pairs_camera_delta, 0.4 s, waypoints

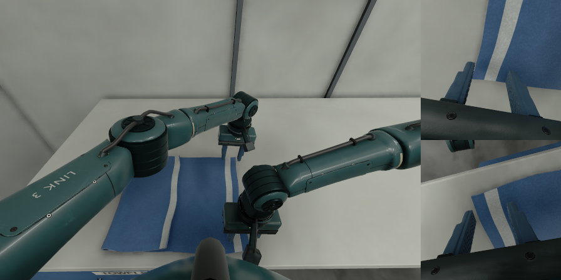R 77 236 448, -7 75 66, -100 -5 -5, 44. L 73 58 640, -8 73 68, -100 -7 -5, 44. Base. Head 0 42. Camera 1334, 0 -74 -67

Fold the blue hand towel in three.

R: position x=+6 y=+18 z=+17 | L: position x=+2 y=+18 z=+18 rotation rx=+0.1 ry=+0.0 rz=+0.0 | base forward=+0 left=+0 turn_left=+0.0 | head pan=+0.0 tilt=-0.1
